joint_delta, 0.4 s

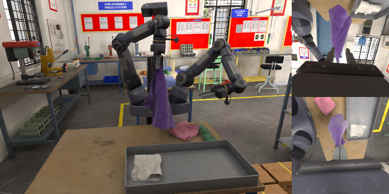R joints -15 30 40 61 -37 113 -45, 431 -64 498, 0 -9 -100, 100 0 0, 2. L joints 36 30 13 97 45 86 49, 432 197 318, 0 -98 -21, 100 0 0, 35. Torso joints 579. Base. Camera 1437 -218 665, -95 8 -32, 9 100 -3

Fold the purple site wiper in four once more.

R500500500500500500501498 B500500500
